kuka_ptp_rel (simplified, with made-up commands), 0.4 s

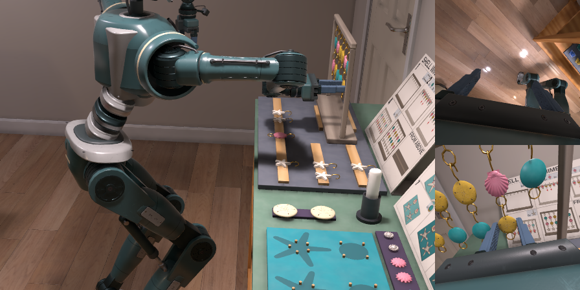R joints 96 37 -119 110 -2 -99 -63, 591 -247 161, 89 -45 3, -45 -89 -1, 38. L joints -4 108 5 111 106 -84 22, 362 431 130, 0 0 -100, 0 -100 0, 110. Torso joints 276. Base. Camera -469 -1621 722, 39 82 -41, 91 -42 2

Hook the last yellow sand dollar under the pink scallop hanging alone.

R: PTP_REL {A1 0.00, A2 0.07, A3 0.21, A4 0.10, A5 0.23, A6 0.06, A7 0.10}
R: GRIP(52.6)
L: PTP_REL {A1 0.09, A2 -0.03, A3 -0.06, A4 0.01, A5 -0.01, A6 -0.04, A7 -0.01}
